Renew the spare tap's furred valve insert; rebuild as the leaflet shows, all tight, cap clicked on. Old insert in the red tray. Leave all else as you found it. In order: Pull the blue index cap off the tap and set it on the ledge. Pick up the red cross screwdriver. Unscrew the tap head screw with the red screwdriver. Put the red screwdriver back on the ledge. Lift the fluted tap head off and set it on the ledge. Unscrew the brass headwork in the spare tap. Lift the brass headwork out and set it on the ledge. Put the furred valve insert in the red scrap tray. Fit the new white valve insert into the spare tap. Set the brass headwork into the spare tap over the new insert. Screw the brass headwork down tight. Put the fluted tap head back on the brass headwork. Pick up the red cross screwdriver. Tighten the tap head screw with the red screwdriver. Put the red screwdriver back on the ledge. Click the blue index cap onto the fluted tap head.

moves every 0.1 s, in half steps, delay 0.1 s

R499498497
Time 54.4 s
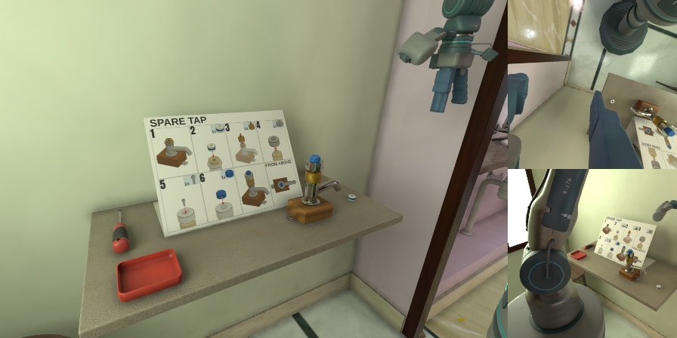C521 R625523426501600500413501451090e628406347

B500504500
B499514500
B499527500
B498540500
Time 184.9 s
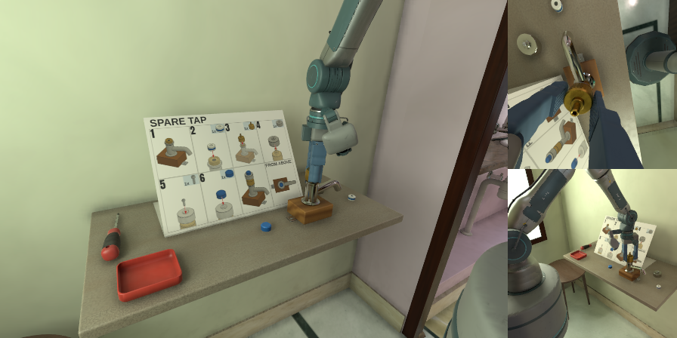C521 R541566403499600500503500400041e558429344

R518496504500396498500
R515496507501398498500
R511498508501406498500
R509498508502420501500
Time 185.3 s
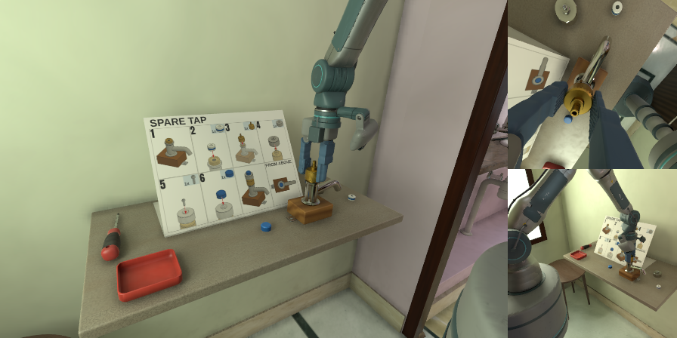C521 R544566405500600499570500429041e560429345

R505496506501444502500
R502496503502464499500
R500492500502482499500
R501490497
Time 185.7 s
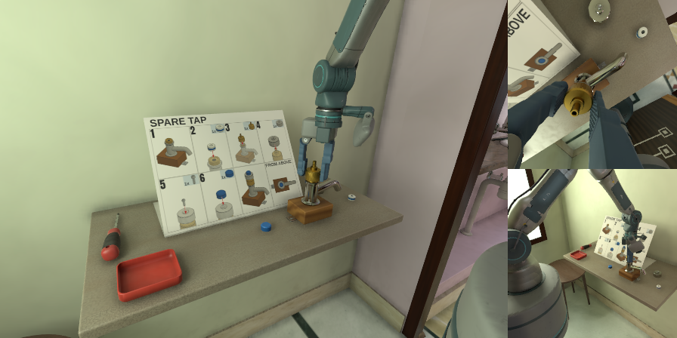C521 R545566406500600500591500459041e560430346

hold
hold
R499496498
hold
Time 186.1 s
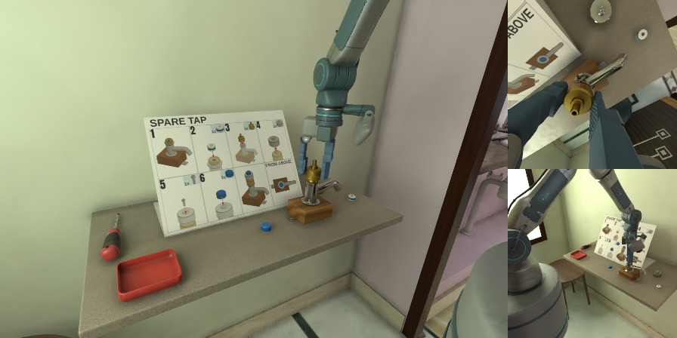C521 R546565406500600500592500460041e561429345

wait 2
R499486498
R498474496
R494462487
R488458473
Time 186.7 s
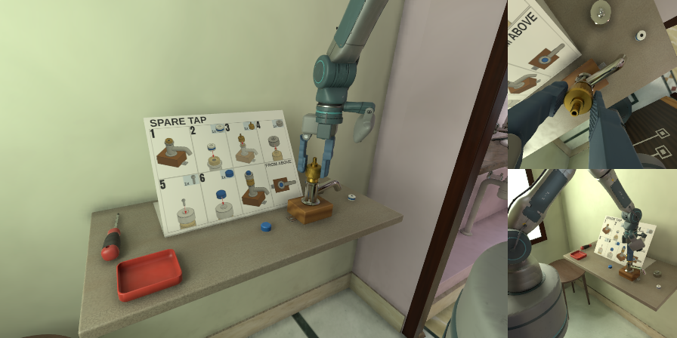C521 R545563406500600500592500460041e561428344

R471474445500502500500
R457502418
R449538407
R453566412
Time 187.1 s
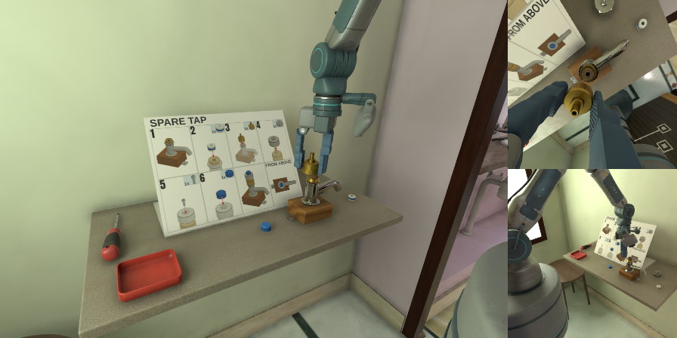C521 R540559396500600500591500459041e558422337

R463590429
R476602447498502501500
R485598467
R493586479
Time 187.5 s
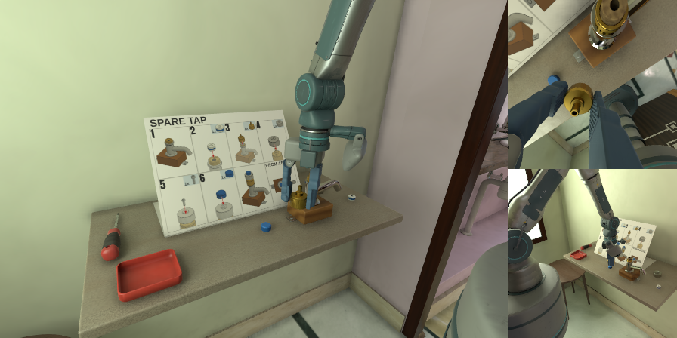C521 R532576382500600500591500459041e549428341

R498560490
R500538496
R502524499
R501520497
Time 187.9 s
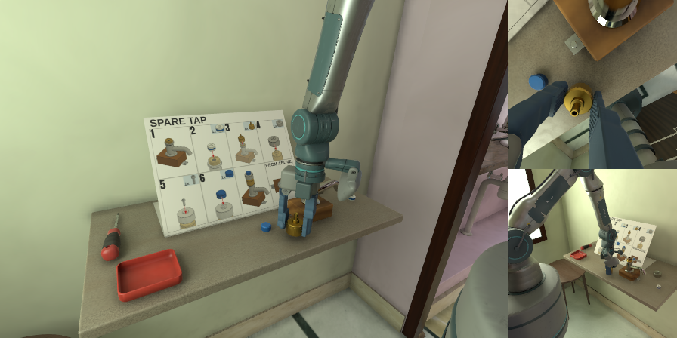C521 R531590379500600499591500458041e545438348

hold
hold
hold
hold
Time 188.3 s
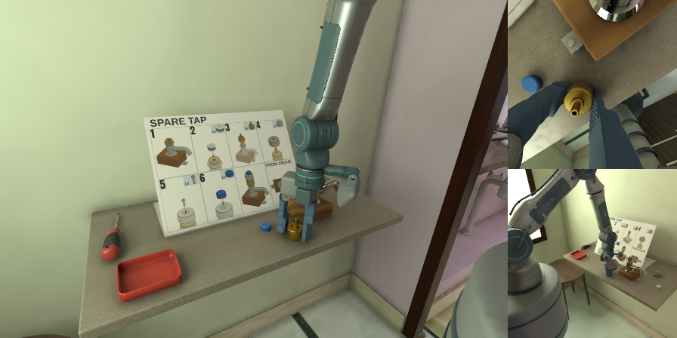C521 R531593379500600499591500458041e545440349

R500500500502500499510
R500500500502500499509
hold
hold
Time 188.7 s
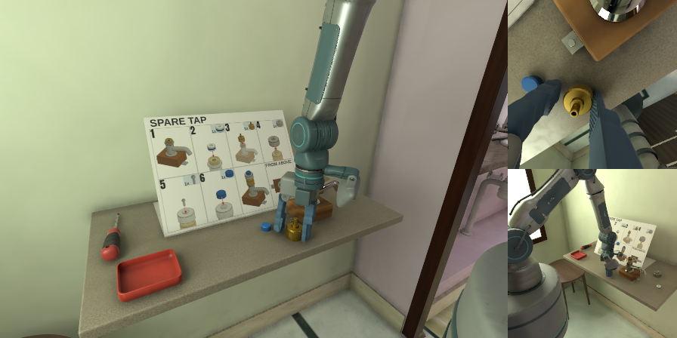C521 R531594379500600500591500458050e544441349

hold
R501496497
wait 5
R502500499
hold
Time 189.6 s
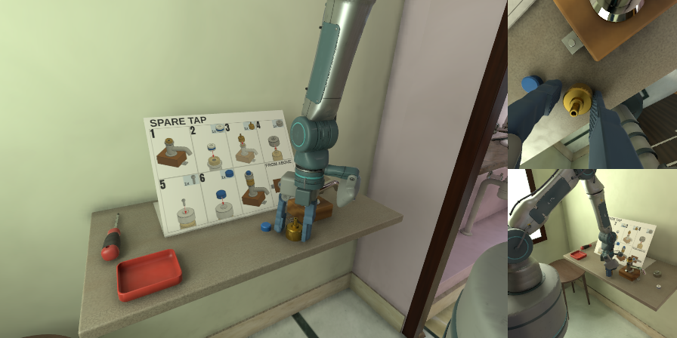C521 R531593379500600500591500458050e544440349

hold
hold
R501484497
R503468497
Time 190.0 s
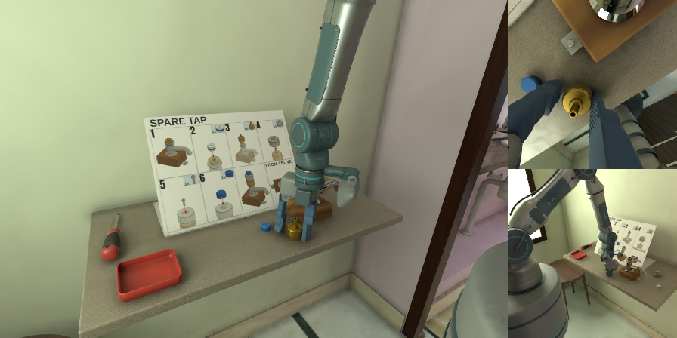C521 R531594379500600500591500458050e544441349

R504442498
R504422500500500500482
R509406514497502499500
R514400531495506494500
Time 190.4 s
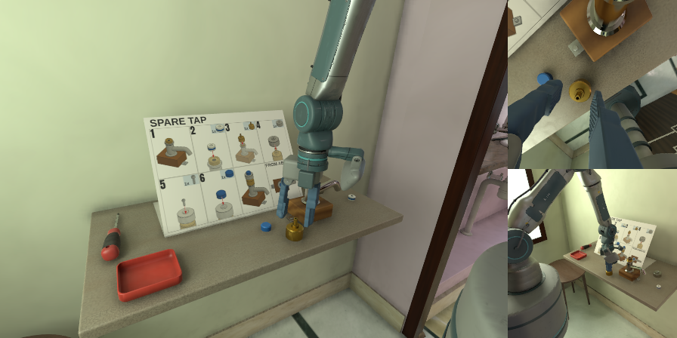C521 R532581380500600500591500458042e547432344

R525406559492512488500
R537416578491514482500
R544434590489516481500
R544450590488516481500
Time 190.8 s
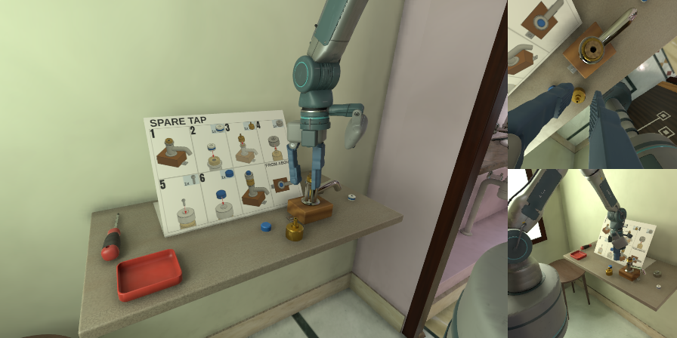C521 R538563392509599495587490451032e553425339

R536478571490514485500
R524500546494510489500
R511508521
hold
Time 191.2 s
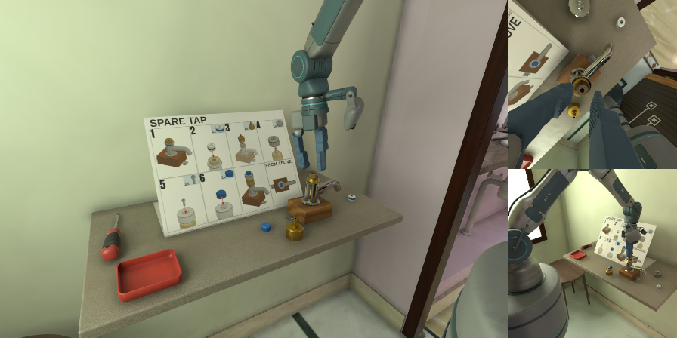C521 R544559406517598487581479445032e555432346

hold
hold
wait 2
R499498498
hold
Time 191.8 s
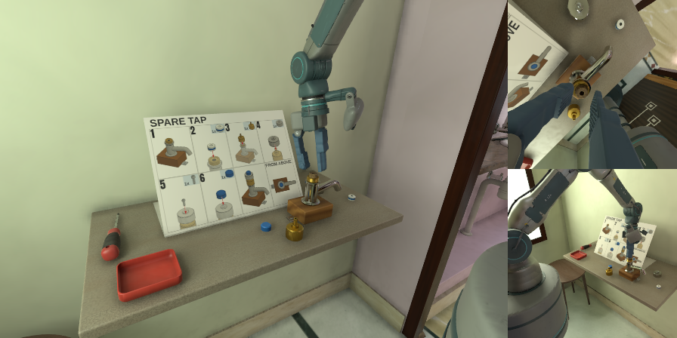C521 R544559406517598488581479445032e555433347

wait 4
R498506496
R496514497
R497520499
R497520499
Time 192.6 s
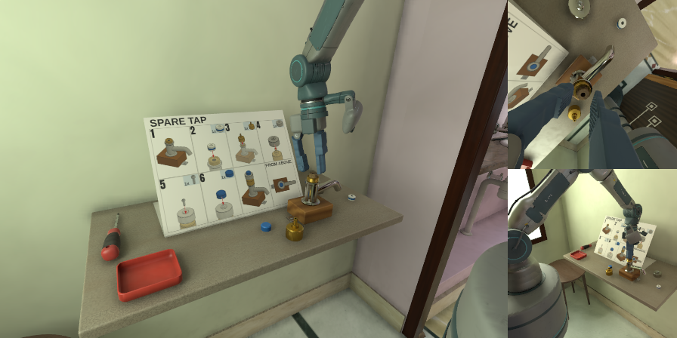C521 R544562406517598488581479445032e554434348

R497514499
R496506500
hold
hold
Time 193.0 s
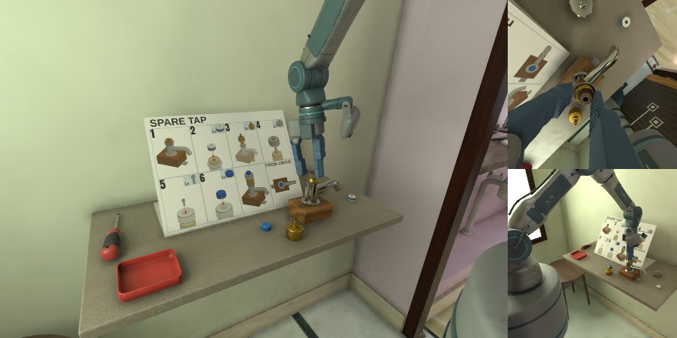C521 R543564407517598488581479445032e553436349

R501498497500500500485
hold
hold
hold
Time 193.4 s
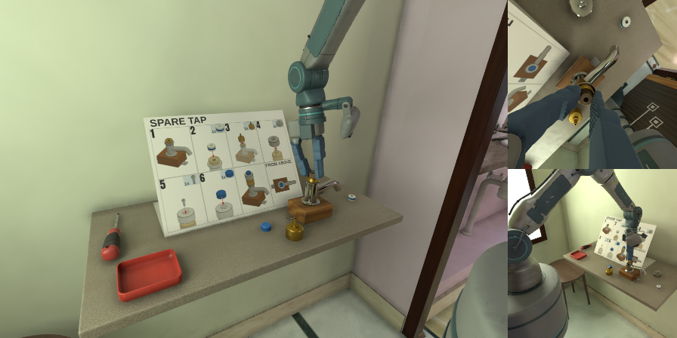C521 R543565407517598488581479445021e553436349

hold
R499496498500500500494
hold
hold
hold
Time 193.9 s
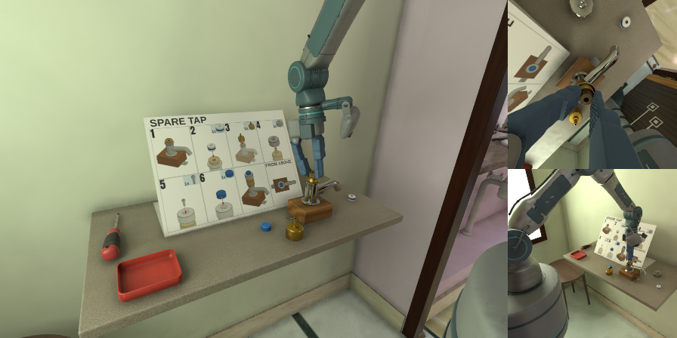C521 R543564407517598488581479445020e553436349

R498484496
R491468491
R464460472500496500500
R437462450500490500500
R410476432499486498500
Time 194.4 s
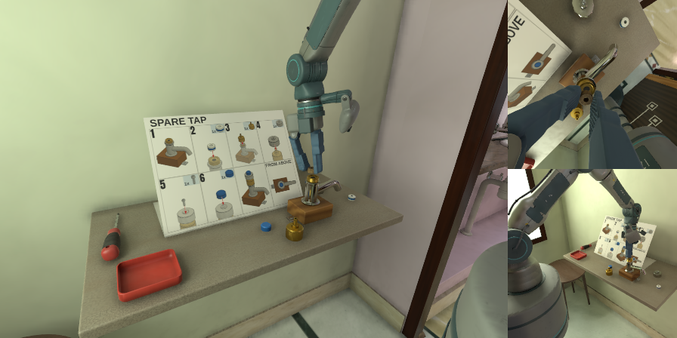C521 R540560405517598488581479445020e552433346

R397490424499486498500
R392502420500486500500
R394506419499486503500
R395512419499484503500
